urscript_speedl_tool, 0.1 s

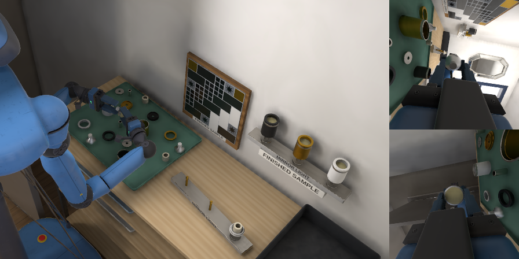R -200 1409 1387, -51 0 86, 0 100 0, 47. L -242 1408 1426, 90 1 -43, 1 -100 0, 42. Base. Camera 1573, 5 73 68, 100 -8 0

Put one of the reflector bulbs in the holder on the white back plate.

speedl(in_tool([0.039, 0.005, -0.129, -0.23, 0.09, 0.00]), a=5) # right
rq_move(144) # right
speedl(in_tool([0.032, 0.000, -0.097, 0.28, 0.19, 0.26]), a=5) # left
rq_move(142) # left
set_base([0.000, 0.000, 0.00])
